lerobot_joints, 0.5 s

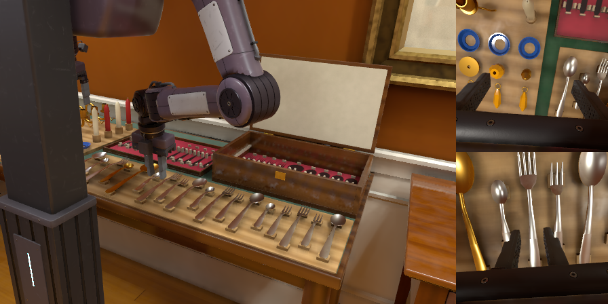R joints -7 31 -67 111 8 -78 63, 206 -38 65, 12 0 -99, 0 -100 0, 30. L joints -27 -4 18 131 37 -97 -52, 294 362 205, 14 5 -99, 3 -100 -5, 110. Torso joints 918. Base. Camera -560 -612 495, 85 40 -36, 44 -90 5
{"right_j1.pos": -6.7, "right_j2.pos": 30.8, "right_j3.pos": -67.4, "right_j4.pos": 111.1, "right_j5.pos": 8.1, "right_j6.pos": -77.7, "right_j7.pos": 62.6, "right_grip.pos": 27, "left_j1.pos": -26.7, "left_j2.pos": -3.8, "left_j3.pos": 17.8, "left_j4.pos": 131.0, "left_j5.pos": 37.3, "left_j6.pos": -97.0, "left_j7.pos": -52.5, "left_grip.pos": 100, "t1.pos": 917.9, "forward.pos": 0.0, "left.pos": 0.0, "turn_left.pos": 0.0}

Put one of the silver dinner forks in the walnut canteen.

{"right_j1.pos": -6.8, "right_j2.pos": 28.7, "right_j3.pos": -67.3, "right_j4.pos": 104.1, "right_j5.pos": 8.1, "right_j6.pos": -72.6, "right_j7.pos": 62.5, "right_grip.pos": 8, "left_j1.pos": -26.6, "left_j2.pos": -3.8, "left_j3.pos": 17.7, "left_j4.pos": 130.9, "left_j5.pos": 37.3, "left_j6.pos": -97.0, "left_j7.pos": -52.4, "left_grip.pos": 100, "t1.pos": 917.8, "forward.pos": -0.1, "left.pos": 0.0, "turn_left.pos": 0.0}
